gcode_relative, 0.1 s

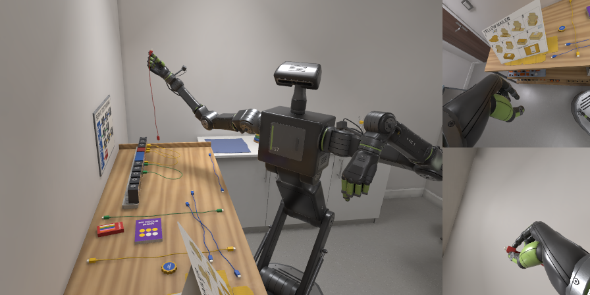R 145 -818 648, 72 23 66, 3 -95 30, 2, tips 17 34 125, 16 58 125, 6 45 63, -10 43 56, -22 42 51. L 376 362 337, -24 -1 -97, -97 10 23, 7, tips 15 -31 125, 16 -62 126, 6 -44 74, -10 -40 65, -22 -39 59. Base. Camera 1266 581 781, -73 -59 -35, -63 77 3

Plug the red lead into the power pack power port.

T1 G91 G1 X1.6 Y2.2 Z-0.3 A0.0 B0.0 C0.0 S0.0
T2 G91 G1 X0.0 Y0.0 Z0.0 A0.0 B0.0 C0.0 S6.7
